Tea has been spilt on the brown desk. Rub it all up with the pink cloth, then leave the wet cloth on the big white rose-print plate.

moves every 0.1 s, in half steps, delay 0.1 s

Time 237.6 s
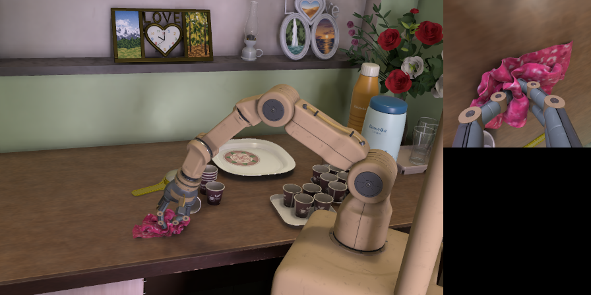C524 R480680535468594512406469489000t500491621i510504624m490506624e536592512

R400506487504500512500
R400506487504500512500
R410506489504500512500
R464504493500500506500
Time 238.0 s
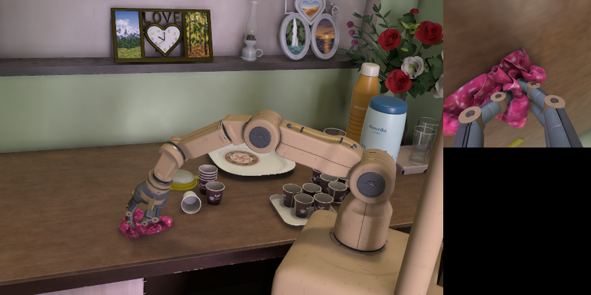C524 R461680532461591515408463488000t500491621i510504624m490506624e530606509

R530504497498500498500
R576506500496500490500
R602504497494500486500
R604504497494500486500
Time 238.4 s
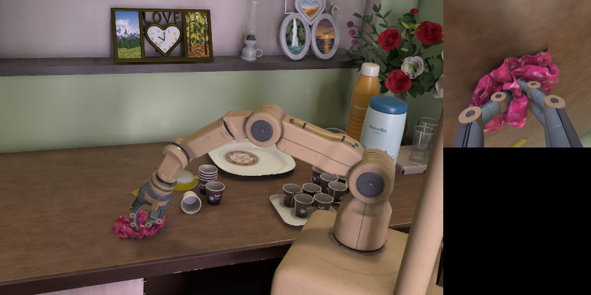C524 R468680531463592513407465488000t500491621i510504624m490506624e531602509

R592504497496500486500
R536504495498500492500
R468504493500500502500
R422504488502500508500
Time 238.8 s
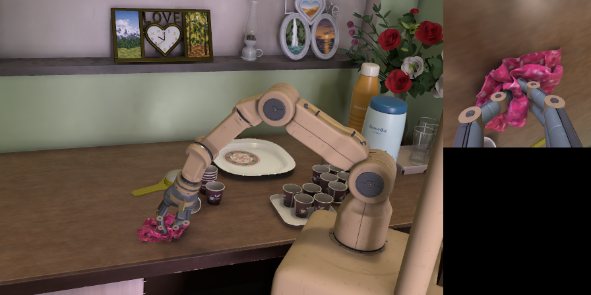C524 R482680530469594511405470489000t500491621i510504624m490506624e536591510

R400506485504500512500
R400506487504500512500
R410506489504500512500
R462504491502500506500
